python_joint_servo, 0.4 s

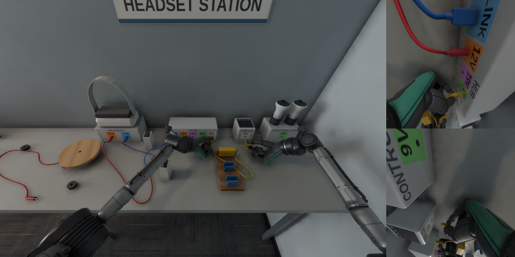R joints 23 35 -7 81 77 -71 119, 575 -251 41, 54 84 -10, -8 -6 -99, 0, tips 16 36 124, 17 55 126, 7 44 67, -10 41 61, -22 40 54. L joints 37 8 -40 78 43 -49 159, 605 -81 42, 61 -79 -4, 5 -2 100, 0, tips 12 -41 122, 16 -58 126, 6 -45 62, -10 -43 56, -22 -42 51. Torso joints 261. Base. Head 0 35. Camera 132 1 522, 75 0 -66, 0 -100 0
right.servo_j([0.401, 0.609, -0.125, 1.411, 1.343, -1.241, 2.083])
right.gripper.move(0.000)
right.move_thumb(0.016, 0.036, 0.124)
right.move_index(0.017, 0.055, 0.126)
right.move_middle(0.007, 0.044, 0.067)
right.move_ring(-0.010, 0.041, 0.061)
right.move_little(-0.022, 0.040, 0.054)
left.servo_j([0.639, 0.148, -0.694, 1.359, 0.747, -0.859, 2.780])
left.gripper.move(0.000)
left.move_thumb(0.012, -0.041, 0.122)
left.move_index(0.016, -0.058, 0.126)
left.move_middle(0.006, -0.045, 0.062)
left.move_ring(-0.010, -0.043, 0.056)
left.move_little(-0.022, -0.042, 0.051)
torso.move(0.261)
base.move(0.000, 0.000, 0.000)
head.move(0.001, 0.612)

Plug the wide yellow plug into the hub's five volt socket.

right.servo_j([0.410, 0.606, -0.130, 1.397, 1.342, -1.242, 2.078])
right.move_thumb(0.016, 0.040, 0.123)
right.move_index(0.017, 0.051, 0.124)
left.servo_j([0.664, 0.135, -0.688, 1.320, 0.756, -0.844, 2.762])
left.move_thumb(0.019, -0.075, 0.103)
left.move_index(0.024, -0.020, 0.103)
left.move_middle(0.006, -0.045, 0.063)
